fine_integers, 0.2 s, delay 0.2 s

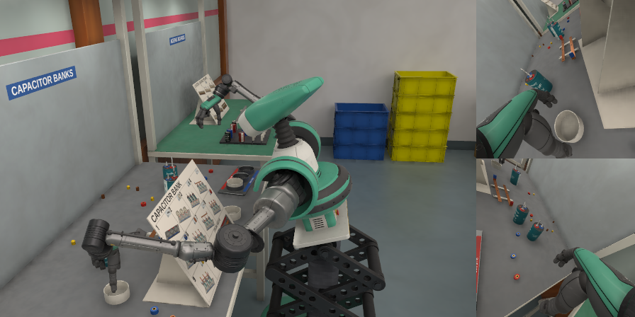R 522 -497 224, 2 0 -100, 77 64 2, 79, tips 15 -1 125, 24 94 125, 6 93 125, -10 40 66, -21 39 60. L 545 487 71, 1 -1 -100, -42 91 -1, 85, tips 15 3 124, 24 -97 125, 6 -97 125, -10 -40 66, -21 -39 60. Base. Camera -2 1380 784, 19 -91 -36, -98 -19 -3
52163,-49704,22396,13233,28332,168,7910,1522,-60,12452,2385,9351,12547,641,9348,12536,-982,4023,6597,-2110,3868,5976,54486,48730,7075,-6760,30644,-178,8489,1501,312,12427,2373,-9702,12546,582,-9651,12530,-971,-3993,6618,-2084,-3892,5956,0,0,0

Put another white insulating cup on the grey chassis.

52189,-49640,22371,13186,28343,144,7918,1531,-51,12455,2382,9370,12545,637,9367,12537,-985,4027,6550,-2127,3912,5938,54436,49070,3876,-5825,30850,-181,8507,1472,322,12436,2391,-9740,12507,584,-9656,12525,-980,-4043,6622,-2060,-3890,5961,-2,-1,3
